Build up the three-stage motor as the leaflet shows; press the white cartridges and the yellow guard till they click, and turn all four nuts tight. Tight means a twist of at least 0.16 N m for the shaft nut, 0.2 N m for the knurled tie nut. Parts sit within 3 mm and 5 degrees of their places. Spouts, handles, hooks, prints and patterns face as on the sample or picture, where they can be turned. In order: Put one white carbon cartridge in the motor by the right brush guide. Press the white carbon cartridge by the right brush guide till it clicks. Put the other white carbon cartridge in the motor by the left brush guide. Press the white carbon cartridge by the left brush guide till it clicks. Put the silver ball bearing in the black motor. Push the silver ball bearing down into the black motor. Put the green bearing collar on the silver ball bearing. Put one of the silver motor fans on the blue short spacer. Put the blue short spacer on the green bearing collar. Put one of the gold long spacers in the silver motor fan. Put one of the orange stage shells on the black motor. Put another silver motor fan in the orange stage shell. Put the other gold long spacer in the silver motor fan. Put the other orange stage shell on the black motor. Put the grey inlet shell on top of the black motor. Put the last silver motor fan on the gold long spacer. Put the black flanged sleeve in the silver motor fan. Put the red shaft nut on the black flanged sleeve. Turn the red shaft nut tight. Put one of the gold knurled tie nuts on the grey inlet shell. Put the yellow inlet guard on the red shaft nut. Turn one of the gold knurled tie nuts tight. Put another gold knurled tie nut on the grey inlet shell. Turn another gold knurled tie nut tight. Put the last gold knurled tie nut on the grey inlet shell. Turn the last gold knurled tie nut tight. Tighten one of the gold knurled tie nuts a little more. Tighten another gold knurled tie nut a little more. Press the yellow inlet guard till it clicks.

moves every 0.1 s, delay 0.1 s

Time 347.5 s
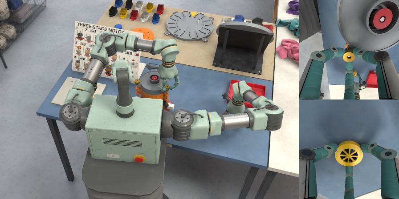C547 R606850532500600500600500507052t500465645i529518645m471517645e619764467 L518793540500600500478500597019t500517645i515491644m484492645e448735549

L498498498500579500500
L498498498500578500500
L498498498500578500500
L498498498500578500500
Rt501518494i472484487m524489490 L498498498500579500500m525510485
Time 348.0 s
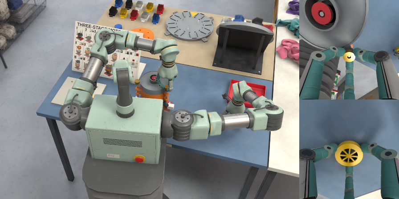C547 R607850532500600500600500507052t500465645i529518645m471517645e619764467 L518793540500600500583500556019t500517645i515492644m484492645e448729548

L498498498500579500500
L498498499500579500500e502498498
Rt501518494i473485488 L498498499500578500500
L498498499500578500500
L498498499500578500500
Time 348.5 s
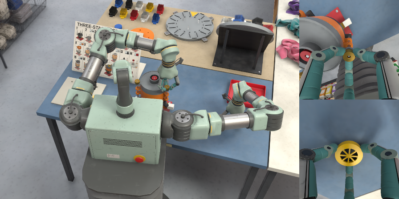C547 R606850532500600500600500507052t500465645i529518645m471517645e619765467 L518793540500600500588500452019t500517645i516492645m485491644e448727547

L498498499500579500500
L498498499500579500500i476511485m523512485
L498498499500579500500
L498498499500578500500
L498498499500578500500
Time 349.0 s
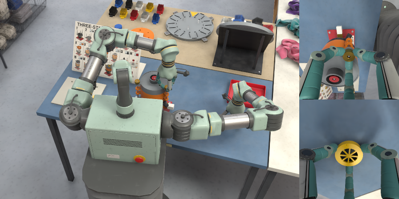C547 R606850532500600500600500507052t500465645i529518645m471518645e619765467 L518793540500600500509500400019t500517645i516491645m485491644e448726546

L498498499500578500500
L498498499500575500500
L498498499500555500500
hold
hold
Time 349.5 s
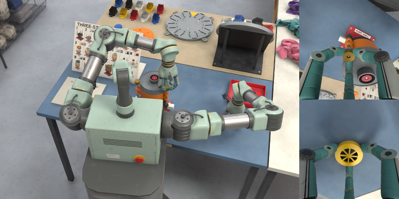C547 R606850532500600500600500507052t500465645i529518645m471518645e619765467 L518793540500600500419500441019t500517644i516491645m485491645e448724545

hold
hold
L499498499501500500500
hold
hold
L498498499500498500500t500491496i487507494m513506494
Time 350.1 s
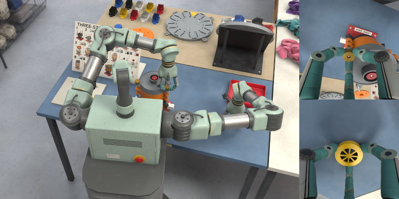C547 R606850532500600500600500507052t500465645i529518645m471518645e619765467 L518793540500600500414500450019t500517644i516491645m485491645e448724545

L498498499500493500500t500499500i499500500m501500500
L498498499500473500500t500502500i501499500m499499500
L499499499500452500500t500503500i502499500m498499500e502506502
L499499499500435500500i501499499m498499499
L499499499500428500500t500502500
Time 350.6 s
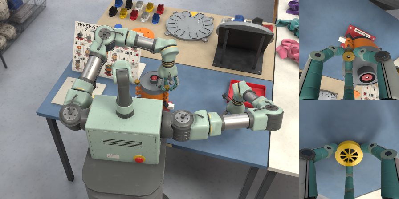C547 R606850532500600500600500507052t500465645i529518645m471518645e619765467 L518793540500600500427500431024t500519645i518490645m483489645e448724545

L499499499500426500500
L499499498500425499500i500499500m499500500
L498499498500425499500
L498499498501425500500t500501500i502499501m498499501
L498499499500425500500t500503501i503499501m497499501
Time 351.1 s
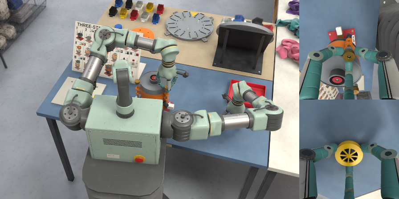C547 R606850532500600500600500507052t500465645i529518645m471518645e619765467 L518793540500600500530500405027t500521645i518489645m482489645e448726546

L499499499500424500500m497499501e503508503
L499499499500424500500t500503501i502499501m498499501
L499499499500424500500t500502501i502499501m498499501
L499498499501425500500
L499498499501425500500
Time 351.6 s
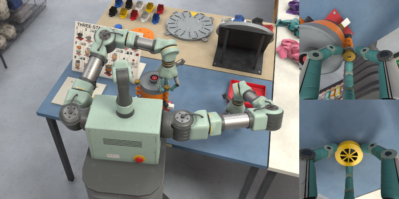C547 R606850532500600500600500507052t500465645i529518645m471518645e619764467 L518793540500600500595500469033t500525646i521488646m479488646e448728547

L499499499500425500500t500501500
L498499499500425500500
L498499499500425499500e501511504
L498498499501425500500
L499499498500425500500
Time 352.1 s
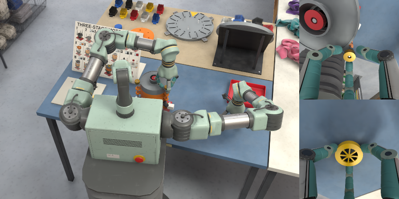C547 R606850532500600500600500507052t500465645i529518645m471518645e619764467 L518793540500600500575500567035t500526646i522488646m478487646e448730548

L499499498500425500500
L499499498500425500500
L499499499500424500500
L498499499500424500500e503512503
L499499499500424500500
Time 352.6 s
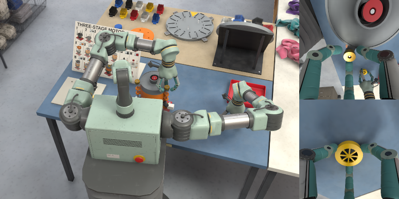C547 R606850532500600500600500507052t500465645i529518645m471518645e619764467 L518793540500600500480500598035t500526646i522488646m478487646e448734549

L499498499501425500500
L499499499501425500500
L499499499500425500500e504515503
L498499499500429500500
L499499499500448499500
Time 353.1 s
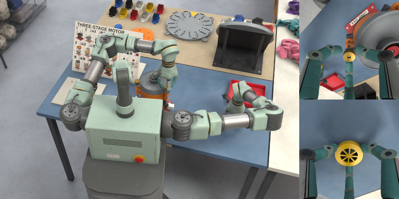C547 R606850532500600500600500507052t500465645i529518645m471518645e619764467 L518793540500600500405500531035t500526646i522488646m478487646e449738550

hold
hold
L498498499500497500500
hold
hold
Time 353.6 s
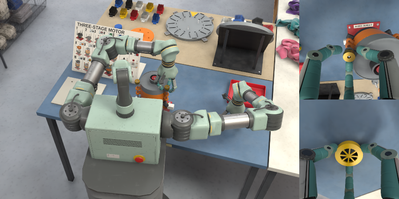C547 R606850532500600500600500507052t500465645i529518645m471518645e619764467 L518793540500600500401500486035t500526646i522488646m478487646e449741551

L499499499500501500500t500492500i493504500m507504500
L499499499500502500500t500498499i497501499m503501499
L499499499500504500500t500491497i488506495m512507495
L499499499500507500500t500496500i496502500m504502500
L499499499500514500500t500498501i501500501m498499501
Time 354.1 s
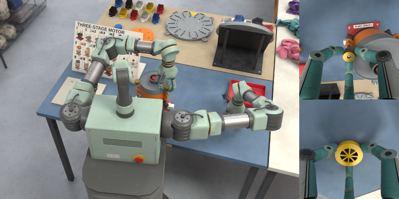C547 R606850532500600500600500507052t500465645i529518645m471518645e619764467 L518793540500600500401500487025t500521645i517490645m483490645e449741551

L498498499500524500500t500501501i499501500m502501500
L498499499500542500500t500492496i487507493m514507493
L498499499500559500500t500484491i478513486m523513486
L498499499500571500500
L498498498500576500500t500485492i479513486m522512486
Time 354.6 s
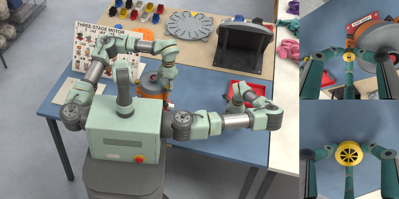C547 R607850532500600500600500507052t500465645i529518645m471518645e619764467 L518793540500600500407500537020t500518645i515491645m484492645e449738550

L498498498500578500500t500484491i478514485m523512484
L498498499500578500500i477514485m524513484e501492497
L498498499500579500500i478514485
L498498499500578500500m524512484
L498498499500579500500
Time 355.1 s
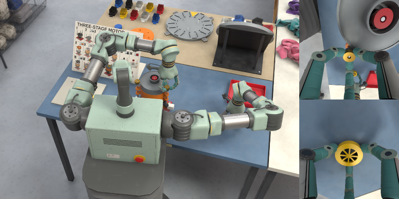C547 R606850532500600500600500507052t500465645i529518645m471518645e619764467 L518794540500600500478500598019t500518645i514491645m484492645e448734549

L498498499500578500500
L498498499500579500500
L498498499500578500500
L498498499500579500500
L498498499500578500500
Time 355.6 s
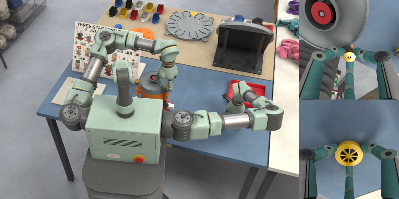C547 R606850532500600500600500507052t500465645i529518645m471518645e619764467 L518794540500600500576500565019t500518645i515492645m484492645e448730548

L499498499500579500500
L499498498500578500500
L499498498500579500500e502499499
L498498498500578500500
L498498498500579500500
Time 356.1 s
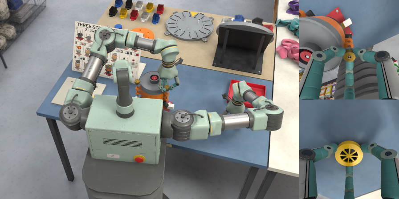C547 R606850532500600500600500507052t500465645i529518645m471518645e619764467 L518794540500600500593500462019t500518645i515492645m485492645e448727547

L498498498500578500500
L498498498500579500500
L498498498500578500500
L498498498500579501500
L498498498500578501500
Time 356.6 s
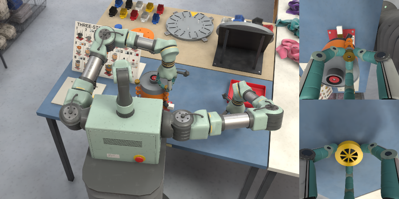C547 R606850532500600500600500507052t500465645i529518645m471518645e619764467 L518794540500600500509500400019t500518645i515492645m485492645e448726546

L498498498500579501500
L498498499500574500500
L498498499500554500500
Rt501517494i472485487m524490490 L498498499500531500500
hold
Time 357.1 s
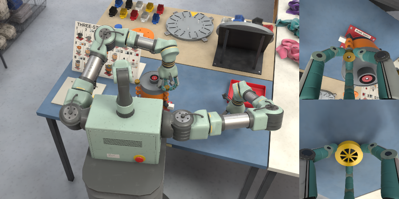C547 R606850532500600500600500507052t500465645i529518645m471518645e619764467 L519794540500600500419500441019t500518644i515491645m485492645e448724545

hold
hold
hold
L498498498500499500500t500492496i488507493m513506493
L498496498500498500500t500499500i499500500m501500500
L498488498t500502500i501499500m499499500
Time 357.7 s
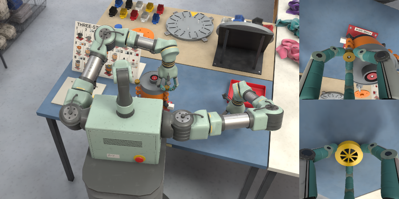C547 R606850532500600500600500507052t500465645i529518645m471518645e619764467 L518794540500600500414500450021t500518645i516491645m484491645e449724545

L496478499500498500500t500503500i502499500m498499500
L488470503500490500500t500504499i502499499m498499499
L478469506500477500500t500507501i506497500m494497500
L468478510500462500500t500507501i507496501m493496501
L461488512500451500500e465497508
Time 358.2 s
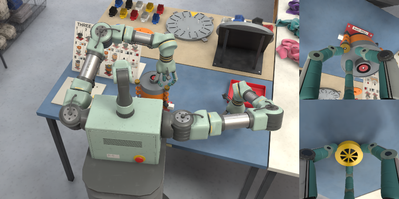C547 R606850532500600500600500507052t500465645i529518645m471518645e619764467 L515785541500600500422500438031t500524645i520488645m480488645e445720544

L458496514500445500500t500504501i504498501m496498501
L457500514500442500500
L458501514500441500500
L458501514500441500500
L458500513500441500500
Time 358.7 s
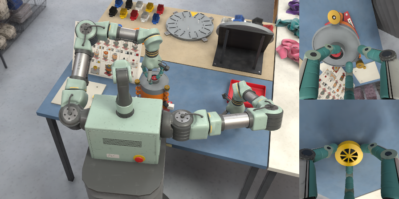C547 R606850532500600500600500507052t500465645i529518645m471518645e619764467 L498784547500600500487500401042t500529646i525486646m475486646e429719547

L457500513500441500500
L457501513500440500500
L457502514500440500500
L458504514500441500500
L458506514500441500500
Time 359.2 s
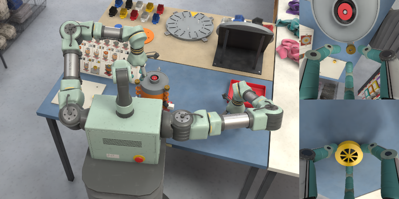C547 R606850532500600500600500507052t500465645i529518645m471518645e619764467 L480785554500600500571500429042t500529646i525486646m475486646e409721548

L459509513500441500500
L459512512500441501500
L461515512500441501500
L462518512500441500500
L463520512501441500500
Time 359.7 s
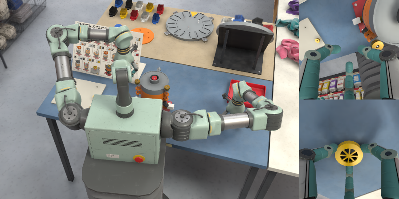C547 R606850532500600500600500507052t500465645i529518645m471518645e619764467 L465789558500600500600500495042t500529646i525486646m475486646e397724547

L464523511500441500500
L465525511500441500500
L466526511500441500500
L467527510500441500500
L467527510500441500500
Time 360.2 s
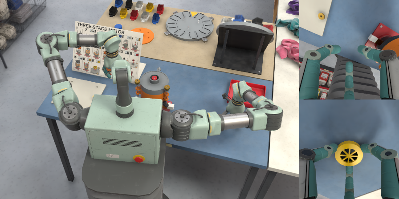C547 R606850532500600500600500507052t500465645i529518645m471518645e619764467 L451799563500600500571500570042t500529646i525486646m475486646e384733546

L467527510500440500500
L467527510500440500500
L467526510500441500500
L467526510500441500500
L467526511500441501500
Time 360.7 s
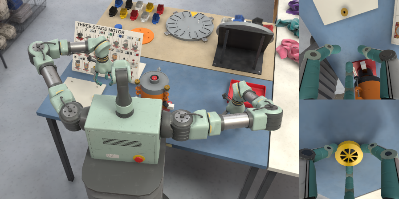C547 R606850532500600500600500507052t500465645i529518645m471518645e619764467 L437812568501600500488500599042t500529646i525486646m475486646e371746543

L467527511500441501500
L467527511500441501500
L468528510501442500500
L470531509501446500500
L474534508501452500500
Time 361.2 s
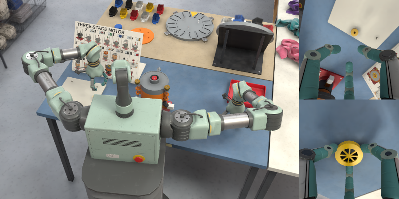C547 R606850532500600500600500507052t500465645i529518645m471518645e619764467 L426822572500600500424500565042t500529646i525486646m475486646e365755539

L481534505500467500500
L489530503
L495520501
hold
hold
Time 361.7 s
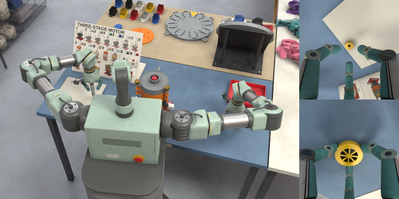C547 R606850532500600500600500507052t500465645i529518645m471518645e619764467 L420834574500600500406500534042t500529646i525486646m475486646e361764537

hold
hold
L500508499
L500517500
L500527500
L500530501e505514503
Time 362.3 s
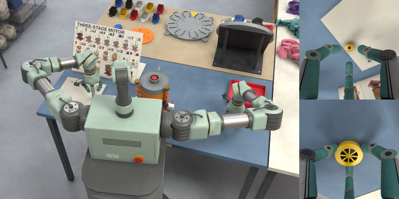C547 R606850532500600500600500507052t500465645i529518645m471518645e619764467 L420838574500600500406500534042t500529646i525486646m475486646e361766537

L499526500
L499519500
L499511499
hold
Rt501518494i472486488m523489490
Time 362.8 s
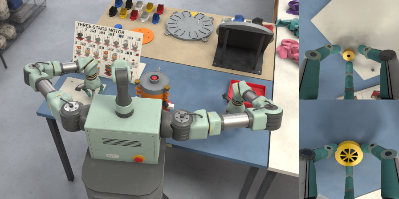C547 R606850532500600500600500507052t500465645i529518645m471518645e619764467 L420847575500600500406500534042t500529646i525486646m475486646e363770537

hold
hold
Rt501517494i472485487 L499499499500499500500t500493500i493504500m507504500
Lt500499500i498501500m502501500
Lt500494498i491505497m509505497
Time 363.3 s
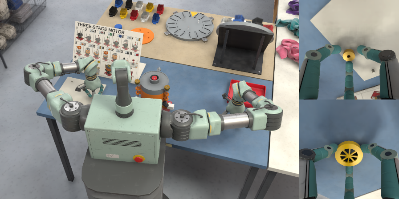C547 R606850532500600500600500507052t500465645i528518645m470518645e619764467 L420847575500600500406500533036t500526646i523487647m477487647e363771537

Lt500496500i496502500m504502500
Lt500497501
Lt500498501i499501501m501501501
Lt500496501i498501501m502501501
L500497499t500496499i494503498m506503498
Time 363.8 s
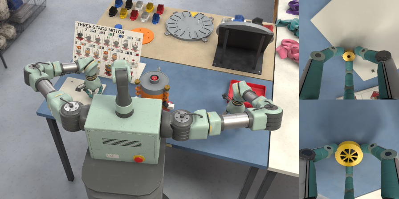C547 R606850532500600500600500507052t500465645i528518645m470517645e619764467 L420847575500600500406500533026t500522646i518490646m482490646e363771537

L500488499t500490496i487507494m513507494
L504478500t500490495i486508492m514508492
L517466505501498500500t500491495
L532459511501496500500t500489494i485508491m515508491
L547457516500493500500t500488494i483509490m517509490
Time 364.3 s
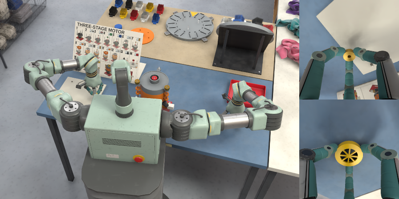C547 R606850532500600500600500507052t500465645i528518645m470517645e619764467 L422840576500600500405500532020t500519645i516492646m484492645e363768538

L555458519500491500500
L558460519500490500500
L559461518500490500500m517510490
L559460515500490500500
L559460512500490499500
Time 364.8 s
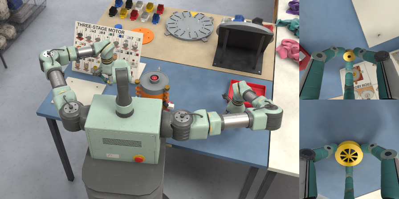C547 R606850532500600500600500507052t500465645i528518645m470518645e619764467 L444824584500600500402500520020t500518645i516492645m485492645e381760549

L559460508500490499500
L560459505501490499500
L560460500501491500500
L560459496501490500500
L560460491500490500500
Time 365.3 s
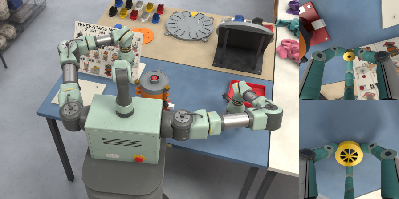C547 R606850532500600500600500507052t500465645i528518645m470518645e619764467 L469809587500600500400500506020t500518645i516492645m485492645e403752556

L559460487500490499500
L559461483500490499500
L558461481500490499500
L557462480500490500500
L555464481501491500500
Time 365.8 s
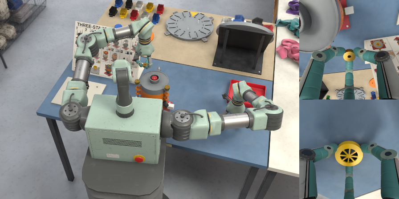C547 R606850532500600500600500507052t500465645i528518645m470518645e619764467 L496791581500600500400500491020t500518645i515492645m485492645e431740555

L545473483500492500500
L532483487500494499500
Rt501517494i473484487m524490490 L517492493500496499500
L506496497
hold
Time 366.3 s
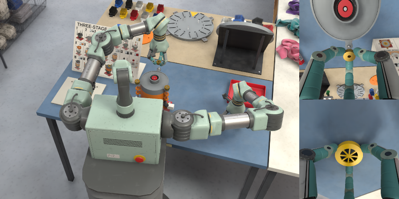C547 R606850532500600500600500507052t500465645i529518645m471518645e619764467 L510785577500600500402500483020t500518645i515492645m485492645e444736551

hold
hold
hold
L499506498500480500500
L499512499500463500500
L498516499500459500500
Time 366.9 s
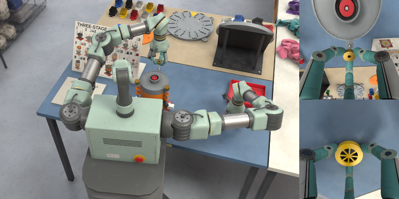C547 R606850532500600500600500507052t500465645i529518645m471518645e619764467 L510785577500600500403500474020t500518645i515492645m485492645e444737552

L498515499500469500500
L498514499
L499513499500493500500
L499509498
hold
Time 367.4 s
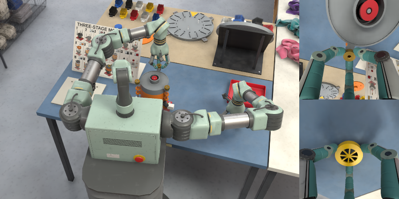C547 R606850532500600500600500507052t500465645i529518645m471518645e619764467 L510792577500600500418500443020t500518645i515492645m485492645e444742553

hold
hold
L498499498500523500500t500483491i478512485m522513485
L498499498500546500500t500482490i476513484m523514484
L498499498500566500500
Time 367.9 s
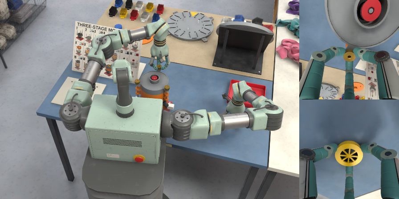C547 R606850532500600500600500507052t500465645i529518645m471518645e619764467 L510793577500600500416500446020t500518645i515492645m484492645e443742553

L498499498500573500500m524513484
L498499498500574500500
L498499498500575500500
L498499498500575500500
L498499498500575500500
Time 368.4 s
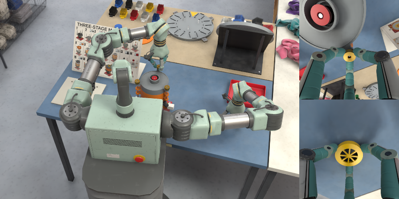C547 R606850532500600500600500507052t500465645i529518645m471518645e619764467 L510793577500600500407500538019t500518645i514491645m484493645e443738552

L499499498500575500500i478514485m525513484
L499499498500575500500
L499499499500575500500
L499499499500575500500
L499499499500575500500
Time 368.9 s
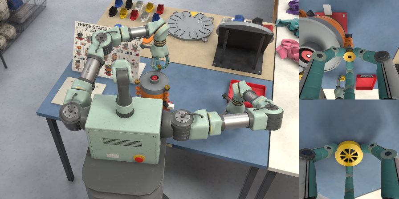C547 R606850532500600500600500507052t500465645i529518645m471518645e619764467 L509793577500600500486500599019t500518645i515492645m484493645e443735551

L499499498500575500500e504500498
L499499498500575500500
L499499498500575500500
L499499498500575500500
L499499498500575500500
